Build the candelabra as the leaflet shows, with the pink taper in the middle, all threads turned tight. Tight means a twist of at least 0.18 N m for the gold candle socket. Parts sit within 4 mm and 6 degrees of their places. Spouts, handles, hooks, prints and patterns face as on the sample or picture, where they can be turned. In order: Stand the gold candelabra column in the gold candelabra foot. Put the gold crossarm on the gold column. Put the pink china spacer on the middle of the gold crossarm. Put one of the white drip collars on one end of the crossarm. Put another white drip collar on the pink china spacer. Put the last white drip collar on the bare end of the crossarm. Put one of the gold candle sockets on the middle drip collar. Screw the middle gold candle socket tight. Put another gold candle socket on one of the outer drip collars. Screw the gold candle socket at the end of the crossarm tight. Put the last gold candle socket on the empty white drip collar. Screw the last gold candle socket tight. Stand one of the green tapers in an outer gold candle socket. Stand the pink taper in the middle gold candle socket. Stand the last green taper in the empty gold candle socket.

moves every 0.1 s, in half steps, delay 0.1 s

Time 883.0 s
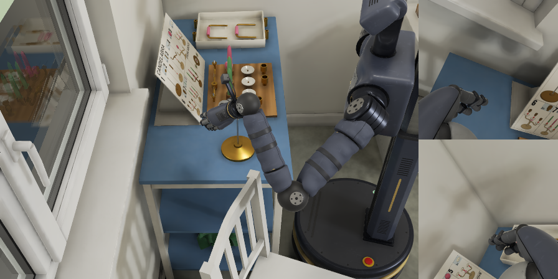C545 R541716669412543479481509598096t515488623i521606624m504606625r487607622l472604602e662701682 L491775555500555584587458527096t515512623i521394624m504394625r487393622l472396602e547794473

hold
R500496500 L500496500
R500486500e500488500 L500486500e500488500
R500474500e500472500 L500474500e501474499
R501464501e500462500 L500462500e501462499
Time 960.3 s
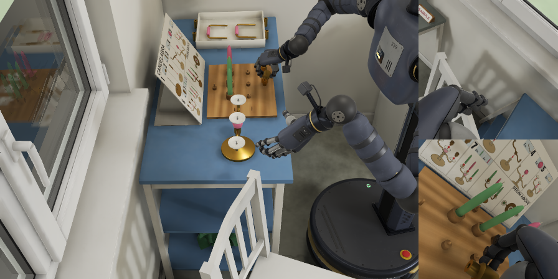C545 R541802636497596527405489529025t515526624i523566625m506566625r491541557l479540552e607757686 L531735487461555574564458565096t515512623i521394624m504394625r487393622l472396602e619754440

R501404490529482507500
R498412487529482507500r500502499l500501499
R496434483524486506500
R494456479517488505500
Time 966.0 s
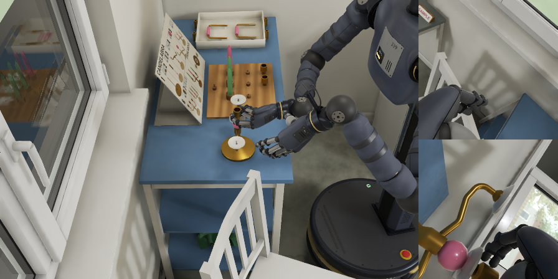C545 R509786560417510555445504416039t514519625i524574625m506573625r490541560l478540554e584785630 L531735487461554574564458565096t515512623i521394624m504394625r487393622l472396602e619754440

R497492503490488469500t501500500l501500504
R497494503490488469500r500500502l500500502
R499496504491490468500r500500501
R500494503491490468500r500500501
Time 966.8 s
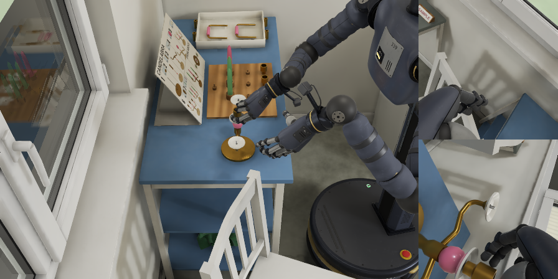C545 R509785561426556537464514408040t515519625i524574625m506574625r490540566l479539559e578779635 L531735487461554574564458565096t515512623i521394624m504394625r487393622l472396602e619754440

R496496502491490468500e476476509
R496496502490490469500
R496494502490490469500
R496496504489488467500
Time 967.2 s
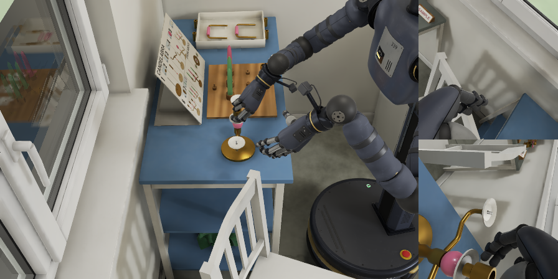C545 R509785561438574527475515404040t515519625i524574625m506574625r490540566l479539559e574775636 L531735487461554574564458565096t515512623i521394624m504394625r487393622l472396602e619754440

R496496504489488467500
R496498502491490468500
R496496502491490468500
R496496502491490468500
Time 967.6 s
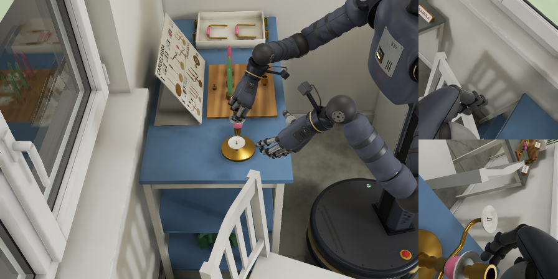C545 R509785561457588517487512402040t515519625i524574625m506574625r490540566l479539559e570771636 L531735487461555574564458565096t515512623i521394624m504394625r487393622l472396602e619754440

R496498502490490469500
R495498503490490469500
R495498503491490468500
R496496502491490471500
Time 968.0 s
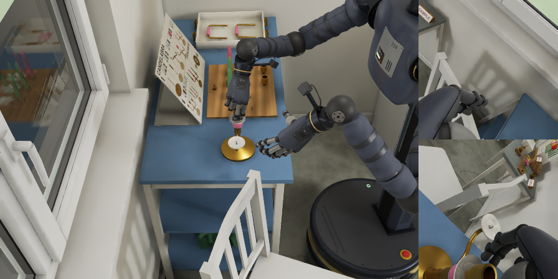C545 R508784561478597508497507400040t515519625i524574625m506574625r490540566l479539559e566767633 L531735487461555574564458565096t515512623i521394624m504394625r487393622l472396602e619754440

R497498500491490474500t500502500m500499500
R497498500494494479500t500506499i500497499m500497499r500500499
R499500501496492486500t500501500i500499500m500499500r500500501
R499500501500470494500t499500500i500499500r500500501
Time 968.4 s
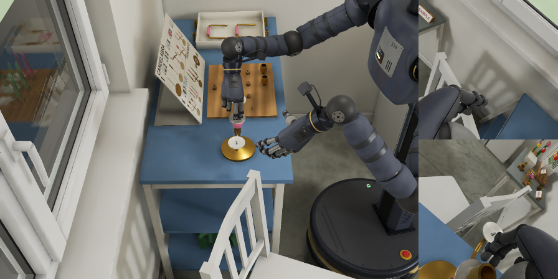C545 R508784561497600501504501400037t515521624i523573625m506573625r490540566l479539559e563764630 L531735487461555574564458565096t515512623i521394624m504394625r487393622l472396602e619754440

R500500500501448499500t500499500
R500500500500440500500
R500500500500440500500
R501500499500440500500
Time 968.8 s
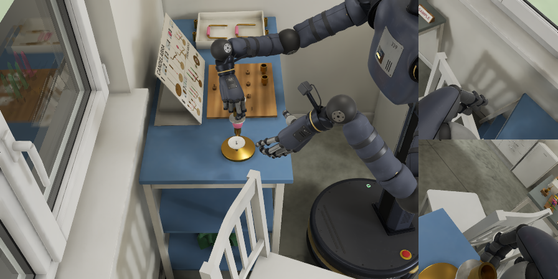C545 R508784561500600500536500407036t515522624i524573625m506573625r490540567l479539559e558758624 L531735487461555574564458565096t515512623i521394624m504394625r487393622l472396602e619754440

R501498499500438500500t500504500i500496500m500496500e470438468
R501500499500432500500m500495500e465420467
R499498501500432500500t500504500i500496500m500495500e472420454
R499498501500456500500t500504500i500496500m500495500
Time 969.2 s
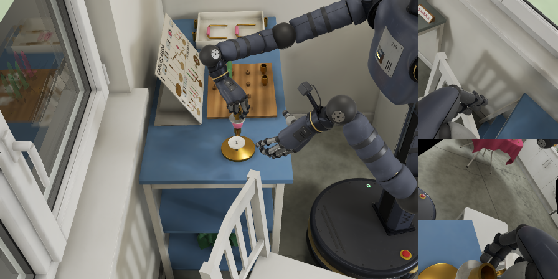C545 R509784561500600500575500434030t515524624i524570625m506570625r490540567l479539559e552745617 L531735487461555574564458565096t515512623i521394624m504394625r487393622l472396602e619754440

R499498501499484501500i500496500m500495500
Rt499499500i501500500m500495500
R500502503500500500500t500502499i500499499m500499499r500500499
Rt500507498i499497499m500498498r500500498l500500499
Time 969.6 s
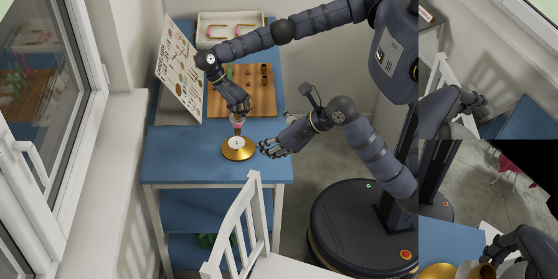C545 R508784561500600500587500450026t515526625i524567626m506565626r490540567l479539559e550739612 L531735486461554574564458565096t515512623i521394624m504394625r487393622l472396602e619754440

Rt501511498i499495499m500495498r500500497l501500497
R500500500500504500500t500509498r500500497
R500500500500528500500t500506499i500496499m500496499r500500497l501501497e500504540
R500500500500554500500r500500497
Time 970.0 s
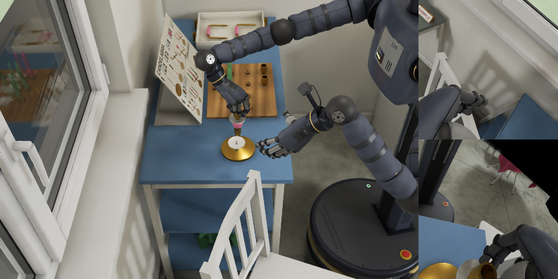C545 R508784561500600500586500449024t515527624i524567625m506565625r490540564l479539557e550739612 L531735486461554574564458565096t515512623i521394624m504394625r487393622l472396602e619754440

R500500503500582500500t500507498r500500497l500500498
R499500501500600500500t501509498i499496499m500495498r500500497l500500498e529544609
R499500501499608501500t502510498l500500498
R500500500499610501500i499495499r500501497l500501498
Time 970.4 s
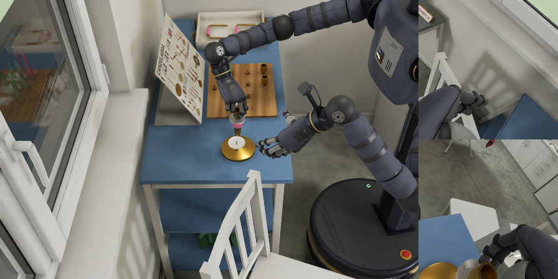C545 R508784561500600501546501411024t514527624i524567625m506565625r490540560l479540554e553746630 L531735487461554574564458565096t515512623i521394624m504394625r487393622l472396602e619754440

R500500500497606500500l500501498
R500500500499602499500
R500500500499598499500r499501499l500501499
R500500497500596500500
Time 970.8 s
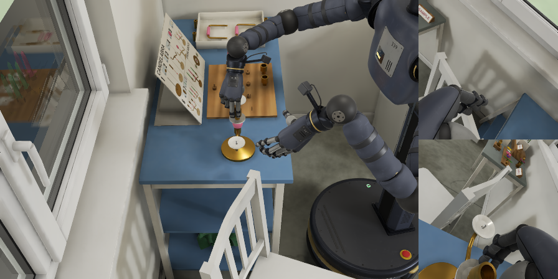C545 R508784561500600501469501405023t515527624i524566625m507565625r491541557l479541552e560751647 L532735487461555574564458565096t515512623i521394624m504394625r487393622l472396602e619754440

R500500497500598500500
R500500497500604500500r500501499
R499500499500610500500
R499500499500612500500
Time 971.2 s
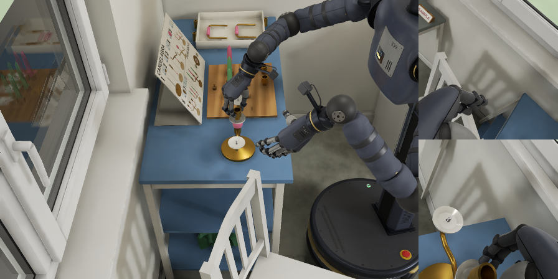C545 R509784561501600500413501451023t514527624i524566625m507565625r490542557l478542551e561755645 L531735487461555574564458565096t515512623i521394624m504394625r487393622l472396602e619754440

R499500499500604500500t501506499i500498500m500498500
R497500497503592500500t500501500i500501500m500501500
R499500499503566500500t501499500i500502500m500502500
R499500499503532500500t502498500i500504500m500503500
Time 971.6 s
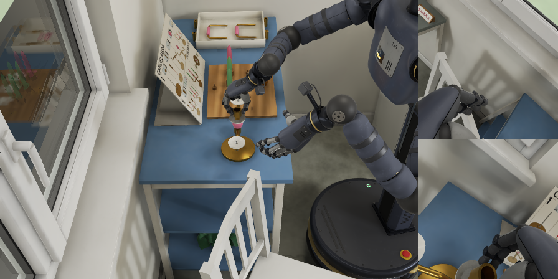C545 R509784561500600499401500517024t513526624i524565625m507565625r490542556l478542551e559759628 L532735487461555574564458565096t515512623i521394624m504394625r487393622l472396602e619754440

R500500500501494499500t502497500i500504500m500503500
R499500501501460499500t501497500i500503500m500503500e498490538
R500500503501430499500
R500500503500408500500i500501500m500503500r500499502l500500502
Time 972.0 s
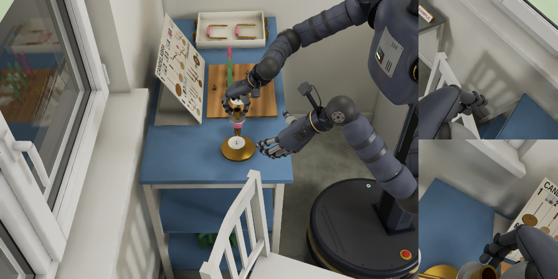C545 R508784561500600500403500524032t514522625i524570625m507569625r490542556l478542551e559759628 L531735486461554574564458565096t515512623i521394624m504394625r487393622l472396602e619754440

R501500501499396499500i500501500r500498506l501498505
R501500501499390499500i500501500r500500505l500499503
R500500500500392500500r500499503l501498505
R500500500500400500500r500500502e497462537
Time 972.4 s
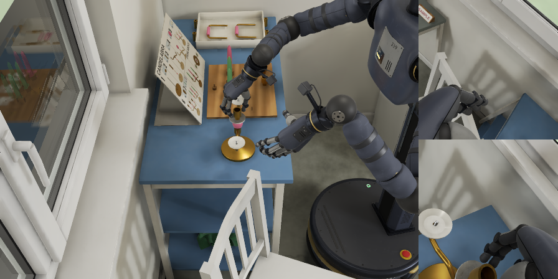C545 R508784561501600501412501452035t514521625i524571625m507572625r490541561l478541555e561755644 L531735487461555574564458565096t515512623i521394624m504394625r487393622l472396602e619754440

R500498500499404499500r500500502
R497498500499404499500t501500500i500501500r500500502l500500502
R499500499499404499500r500500502
R499498499499400499500r500500502
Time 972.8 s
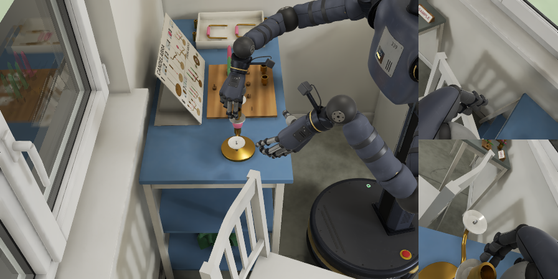C545 R508784561500600502467502406035t515521625i524572625m507572625r490541564l479539558e559749647 L531735487461555574564458565096t515512623i521394624m504394625r487393622l472396602e619754440

R500500500499394499500r500500502
R501500499497390500500
R501500499499390501500t500504500i500497500m500496500e466454400
R501498499500402500500t500506500i500496500m500495500
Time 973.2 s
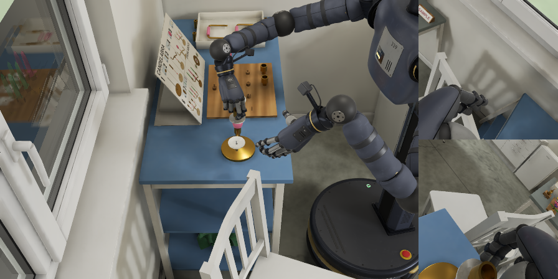C545 R508784561500600500543500410036t515521625i524572625m507572625r490540566l479539559e553745632 L531735487461555574564458565096t515512623i521394624m504394625r487393622l472396602e619754440

R500498500501418501500i500496500m500495500
R500500500501448501500t500505500i500496500m500495500
R499498501501484501500t499500500i500496500m500495500
R500500503501522501500i500496501m500495500
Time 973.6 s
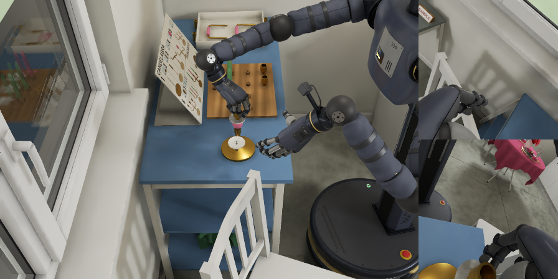C545 R508784561500600500585500447027t515526625i524568625m507567625r490540566l479539559e549736614 L531735486461555574564458565096t515512623i521394624m504394625r487393622l472396602e619754440

R500502503500552500500t500505499i499499500m500498499
R499502504500580500500t501511498i499498499m499497498r500500498l500500498e513532594
R497502503500600500500t503515496i499497498m499495497r500500497
R499500501500608500500t502513497l501500497
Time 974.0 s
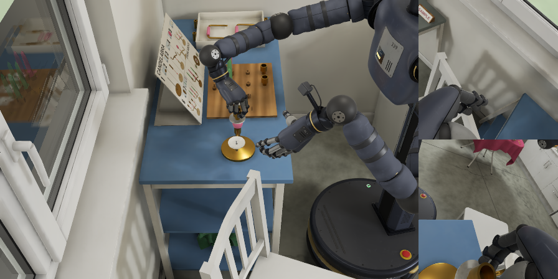C545 R508784561500600501564501423024t514527625i524567626m507565626r490540566l479539559e550740625 L531735487461554574564458565096t515512623i521394624m504394625r487393622l472396602e619754440

R501500501499610501500i499494499m500494498r500500497
R501498499499606501500i499493498r500500497l501501498
R501498499497600500500l500500498
R501500499497596500500t502512497r500500497l500500498
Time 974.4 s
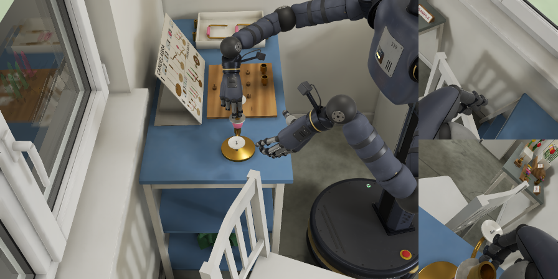C545 R508784561500600501489501401023t515528624i524567625m506565625r490540562l479540556e557746645 L531735487461555574564458565096t515512623i521394624m504394625r487393622l472396602e619754440

R501498499499594499500e513516512
R500498497499598499500i499495499r500501497l500501498
R500500497500604500500
R500498497500608500500
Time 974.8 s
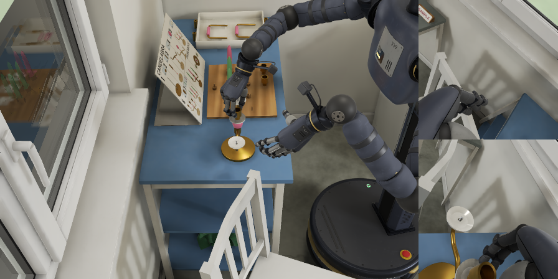C545 R508784561501600500427501432023t514528624i524566625m506564625r490541559l479540554e560749649 L531735487461555574564458565096t515512623i521394624m504394625r487393622l472396602e619754440

R498498496500610500500t504513497r499501498l500501498
R498498496500606500500t502508498i499497499m500497499r500501499l500500499
R498498496503596500500t501502500i500499500m500499500r500500501l500500501e483510413
R498498496503574500500t501499500i500502500m500501500
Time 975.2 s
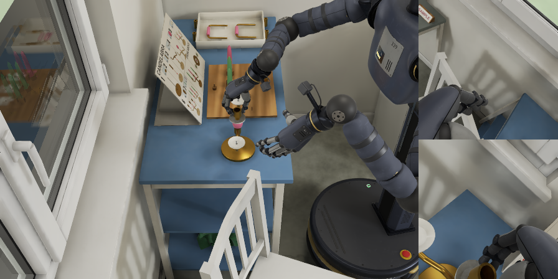C545 R509784561500600499400500505023t513527625i524566625m506564625r490542557l478541551e558755636 L532735487461555574564458565096t515512623i521394624m504394625r487393622l472396602e619754440

R500498497503538500500t501498500i500503500m500503500
R500500500501512499500t502498500i500505500m500504500
Rt501496499i500505500m500506499r500499501l500499501
Rt501497500i500503501m500505500r500500503l501498503
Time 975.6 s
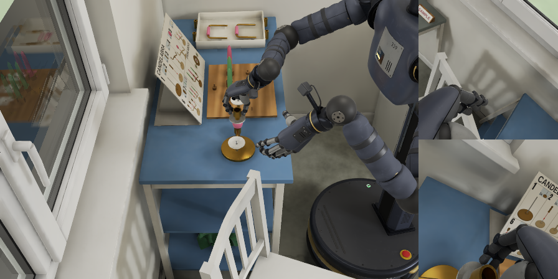C545 R508784561500600499407500537029t513524625i524569625m506567626r490541558l478541553e557755627 L531735486461555574564458565096t515512623i521394624m504394625r487393622l472396602e619754440

Rt501498500i500501500r500500504
R500500500501498499500t501500500r500500504l501499503
R500500500501478499500r500500503l500500502
R500500500500452500500l500500502
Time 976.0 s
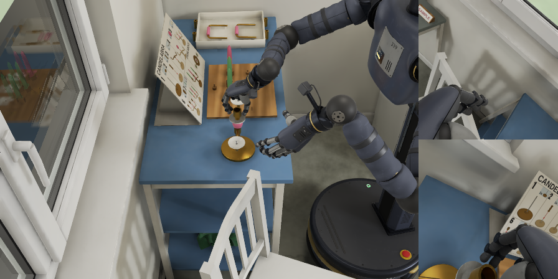C545 R508784561500600500407500537036t515521624i524571625m506572625r490541562l479539556e557755626 L531735487461555574564458565096t515512623i521394624m504394625r487393622l472396602e619754440

R500502503500424500500r500500502l500500502
R500500503500402500500e512480586
R501498501500392500500r500500502l500500501
R500498500499390499500r500499501l500500501
